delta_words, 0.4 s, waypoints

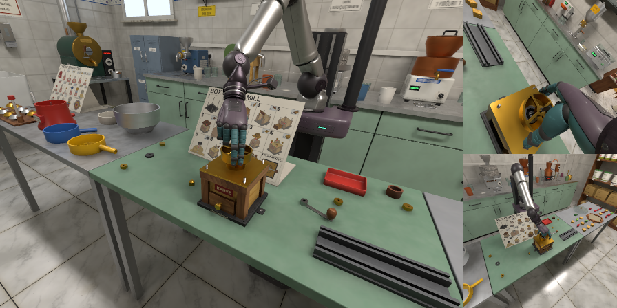R 26 250 521, -1 100 -1, -2 -1 -100, 96, tips 15 -11 123, 24 105 125, 7 105 125, -10 41 64, -21 38 59. Base. Camera 419, 2 45 89, 100 -4 0

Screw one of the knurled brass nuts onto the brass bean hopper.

R up 8 near 1 tipaway 1t500500500i499499500m500501500r500500501l500500500 B500500500
